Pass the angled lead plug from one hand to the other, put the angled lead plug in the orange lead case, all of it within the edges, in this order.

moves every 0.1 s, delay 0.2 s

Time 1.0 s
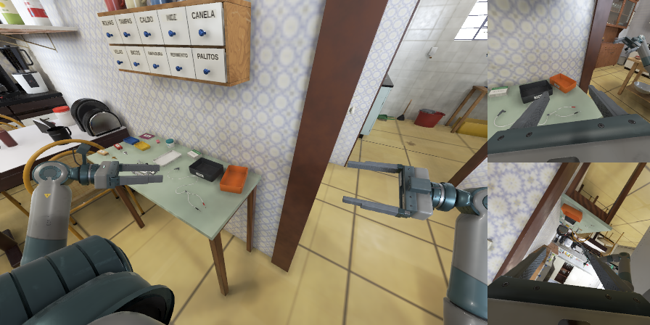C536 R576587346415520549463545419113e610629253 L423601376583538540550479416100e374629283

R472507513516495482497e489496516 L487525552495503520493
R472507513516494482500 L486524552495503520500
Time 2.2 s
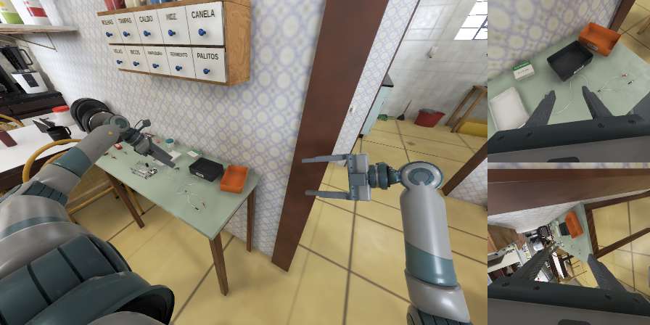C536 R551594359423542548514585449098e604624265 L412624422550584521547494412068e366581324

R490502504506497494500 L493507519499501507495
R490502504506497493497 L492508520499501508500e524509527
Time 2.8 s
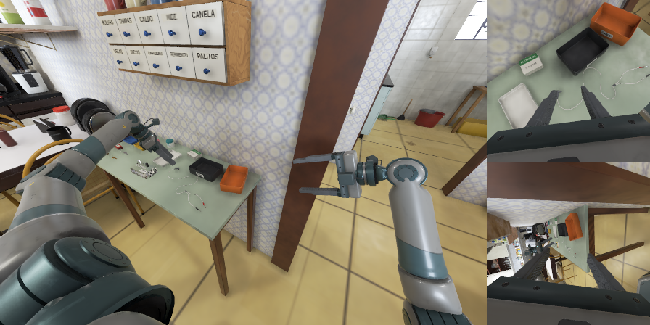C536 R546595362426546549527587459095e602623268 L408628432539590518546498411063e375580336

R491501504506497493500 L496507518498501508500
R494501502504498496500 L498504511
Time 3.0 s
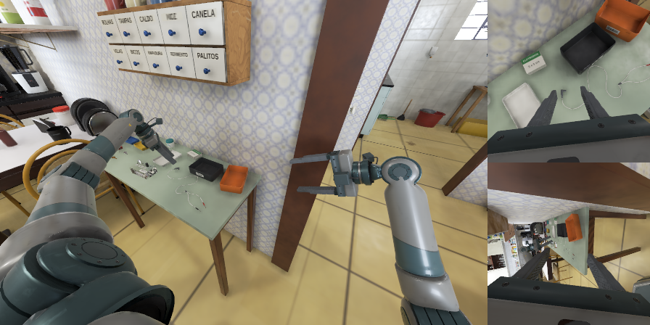C536 R545596362427547549531587462095e602623268 L408629435536592517546498411060e378581338

L499501504500500503500
L500499500
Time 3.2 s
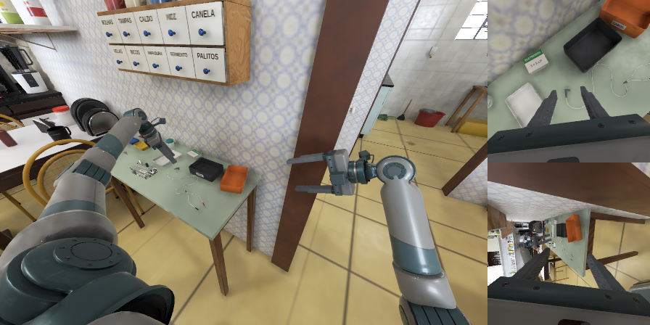C536 R543596363428549550536587466095e601622269 L407631439532593515545499411060e385582344

hold
hold
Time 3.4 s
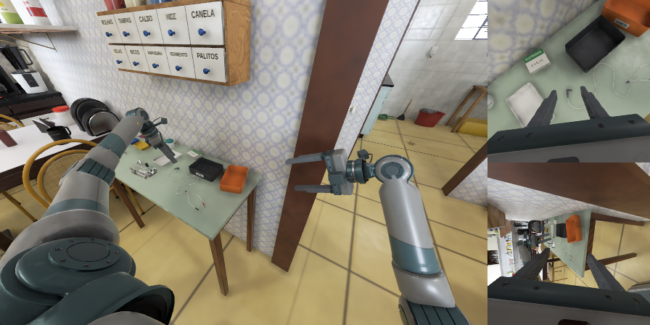C536 R543596363428549550536587467095e601622269 L407631439532594515545499411060e386582345

hold
hold
R500498498 L501498498
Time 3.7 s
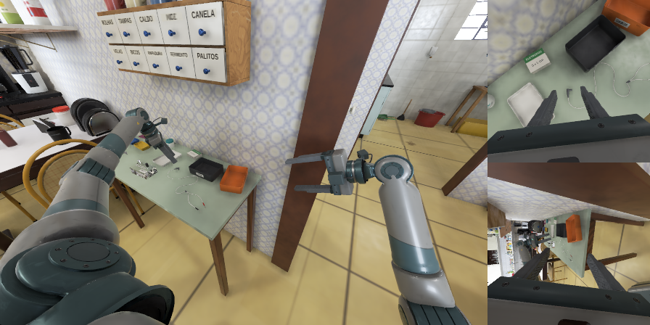C536 R543596364428548550536587467095e601622269 L407631440531594515545500411060e386582345

R501498497 L501497496
hold
hold
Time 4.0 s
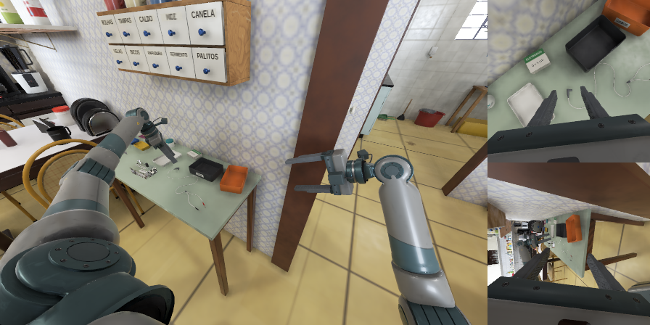C536 R543596364428548550536587467095e601622269 L407631439531594515545500411060e386582345

hold
hold
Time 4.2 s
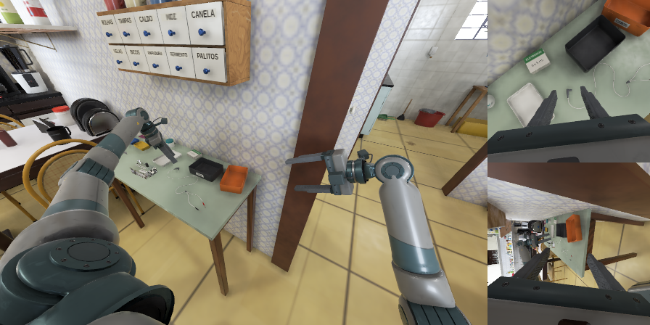C536 R543596363428548550536587467095e601622269 L407631439531594516545500411060e385582344

L502507500500501500493
L505516501500502500483
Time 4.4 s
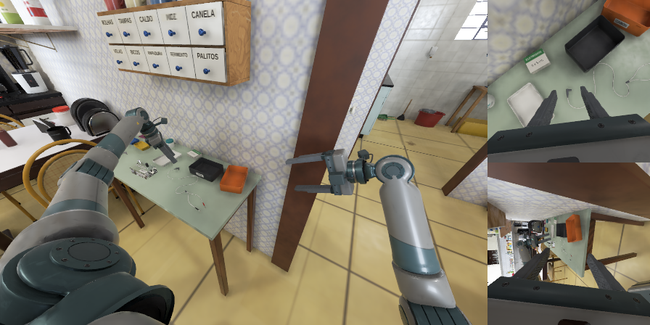C536 R543596363428548550536587467095e601622269 L407631439531594516545500411060e385582344

L507527503500503500500
R500499499 L508532504500504501496
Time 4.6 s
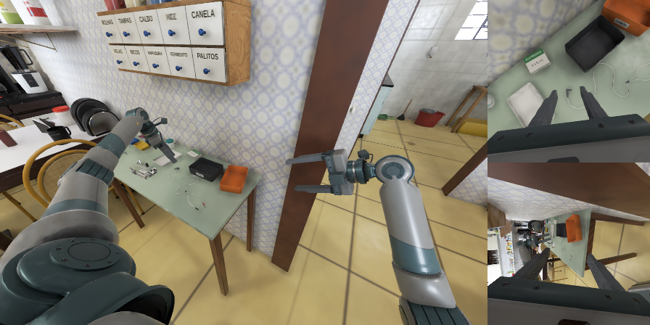C536 R543596363428548550536587467095e601622269 L407632439531594515545500411043e386583345

L507532503
L506529502
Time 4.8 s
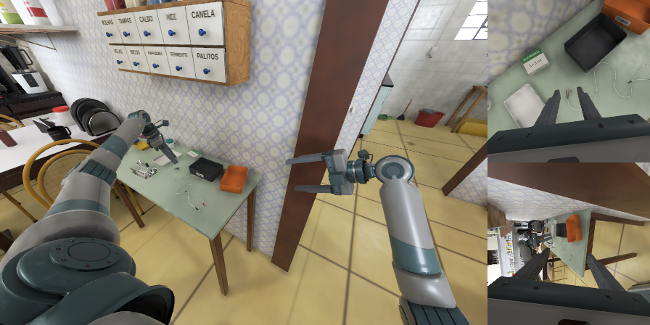C536 R543596363428548550536587467095e601622269 L408635440532594515544500410043e387584345

R500498498 L504524500501501500500
L503519499
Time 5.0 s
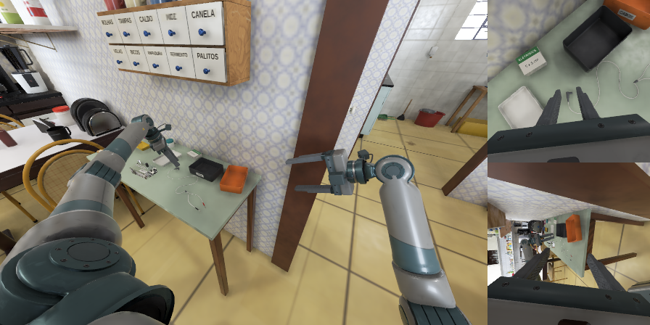C536 R543596363428548550536587467095e601622269 L409641441531594514541500409039e389586346

L501512498
L501505499500500500497
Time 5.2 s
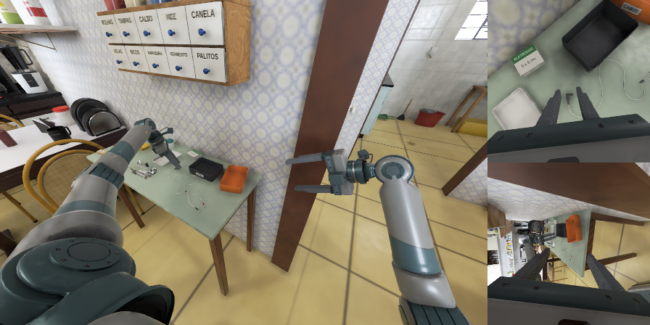C536 R543596363428548550536587467095e601622269 L410646441531594514541500409039e390588346

L500501499500500500497
hold
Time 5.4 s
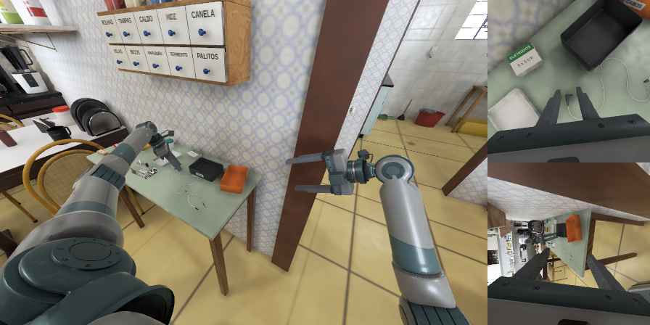C536 R543596363428548550536587467095e601622269 L410648441532594514541500409039e390589346

hold
L500499498500500500464
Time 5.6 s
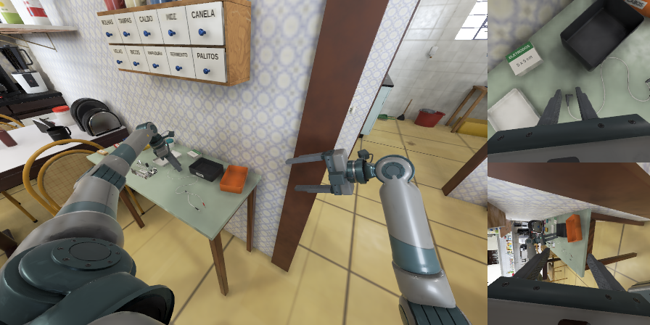C536 R543596363428548550536587467095e601622269 L410649441532594514541500409036e391589346

hold
hold
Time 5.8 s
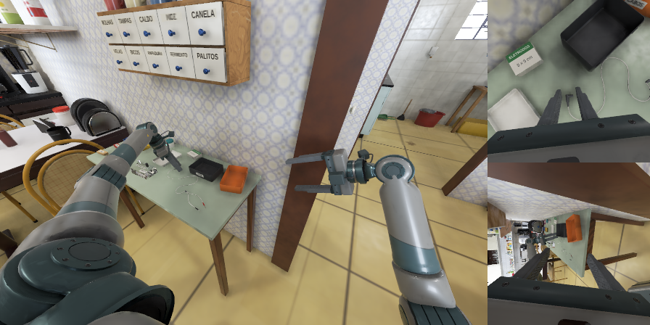C536 R543596363428548550536587467095e601622269 L410649441532594514541500409021e391589346

hold
hold
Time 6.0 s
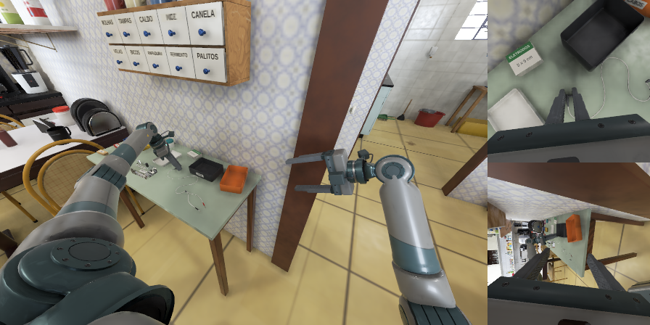C536 R543596363428548550536587467095e601622269 L410649441532594514541500409018e391589346

hold
R497500500502499498497 L500487498
R493501502505497495495 L499474497
R488502505508495492500 L500457496500498499500
R485503507510494489496 L503449493498496498500e496485502
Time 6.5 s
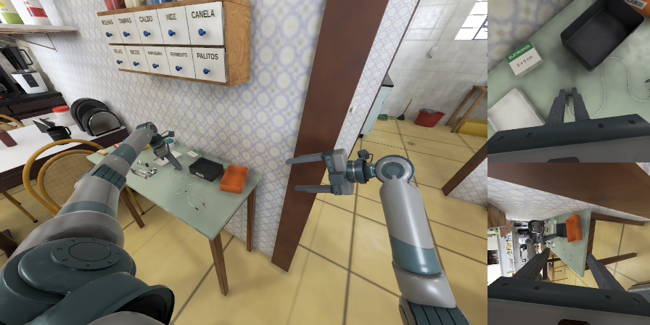C536 R542596363428549550537587468090e601622269 L410647441532594514541500409018e390588346

R482504508512493487500 L514454488495491495500e498491502
R480504510513492486497 L525466485492486493500
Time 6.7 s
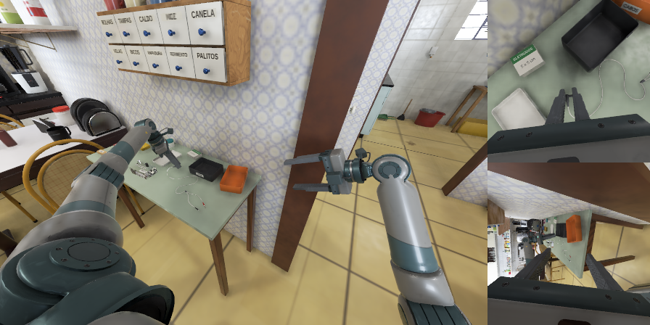C536 R541596364429549550540587471090e601621270 L410643441532594514541500409018e389586346

R479504510513491486500 L534480482490482491500
R479504511513491485497 L538488482489480490500
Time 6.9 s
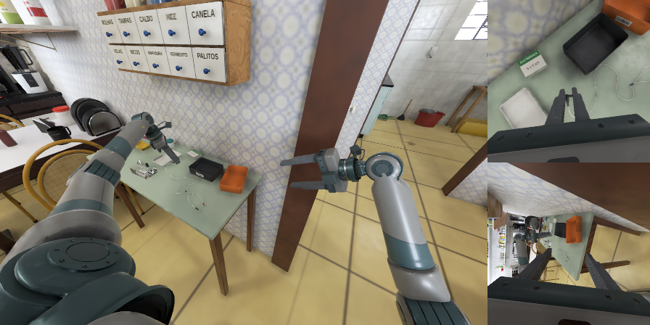C536 R538597366430551550547585478086e600620271 L411635440533593514544498410018e388584346

R479505510513491485500 L539492481488480489500
R479505510514492485497 L540493481487480489500
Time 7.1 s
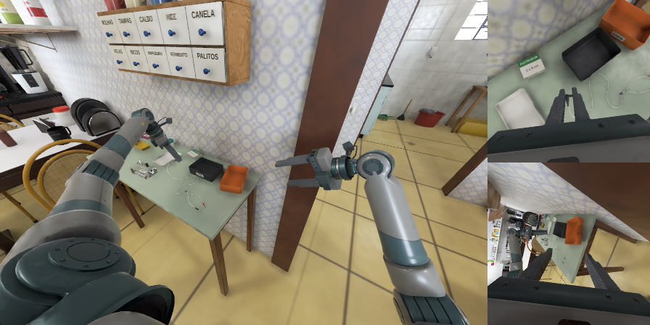C536 R534598368432554551556582489080e599618274 L417631437536592512555489417018e387585345

R480504510514491486500 L539494481486481490500
R480504510513491486496 L539493482486481491500
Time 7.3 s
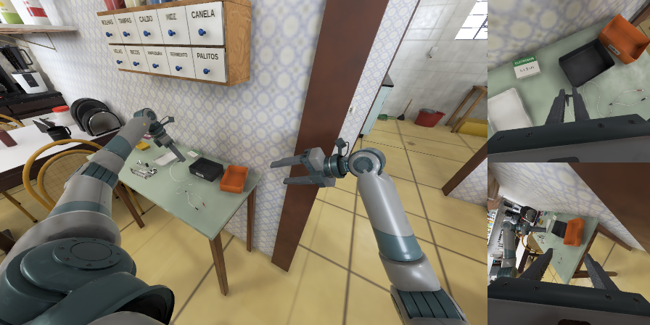C536 R531599370434555551562578495080e598617275 L422630435539591511561483423018e387586344

R481504510513491485500 L539493482485481491500
R481504509513491485497 L539494481485481491500e509515501
